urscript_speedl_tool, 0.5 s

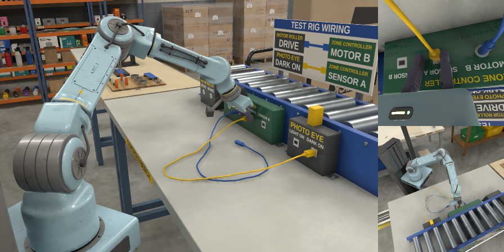R 173 384 1102, 49 85 19, -38 1 92, 30. Base. Camera 448, -1 35 94, 100 4 0

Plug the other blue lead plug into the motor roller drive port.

speedl(in_tool([0.002, -0.001, -0.066, -0.09, -0.01, -0.14]), a=5)
rq_move(150)
set_base([0.000, 0.000, 0.000])
